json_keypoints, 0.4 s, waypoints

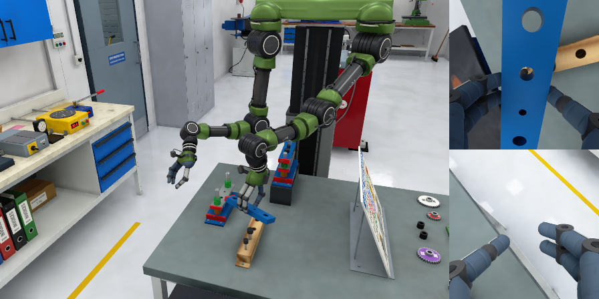R 490 -506 992, 47 -34 -82, -57 -82 1, 33, tips 0 -25 145, 12 24 147, -12 25 147. L 653 -134 1053, 30 -16 -94, -84 42 -34, 43, tips 0 31 144, 12 -29 146, -12 -29 146. Base. Camera 1632 105 1760, -85 -29 -43, -31 95 -1
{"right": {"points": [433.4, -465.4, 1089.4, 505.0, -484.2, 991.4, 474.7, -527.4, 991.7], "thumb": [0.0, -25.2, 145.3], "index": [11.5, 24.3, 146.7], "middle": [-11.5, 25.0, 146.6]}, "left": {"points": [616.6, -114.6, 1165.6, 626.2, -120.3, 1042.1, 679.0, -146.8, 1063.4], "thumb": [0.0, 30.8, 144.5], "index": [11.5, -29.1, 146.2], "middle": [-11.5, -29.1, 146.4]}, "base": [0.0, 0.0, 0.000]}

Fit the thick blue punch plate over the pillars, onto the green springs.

{"right": {"points": [432.7, -465.5, 1089.4, 504.5, -484.4, 991.4, 474.1, -527.6, 991.8], "thumb": [0.0, -25.3, 145.3], "index": [11.5, 24.5, 146.6], "middle": [-11.5, 24.4, 146.6]}, "left": {"points": [593.6, -153.2, 1182.3, 601.9, -168.3, 1061.1, 648.0, -166.9, 1073.5], "thumb": [0.0, -13.5, 123.2], "index": [11.5, 8.4, 129.8], "middle": [-11.5, 8.5, 130.3]}, "base": [0.1, 0.0, 0.000]}
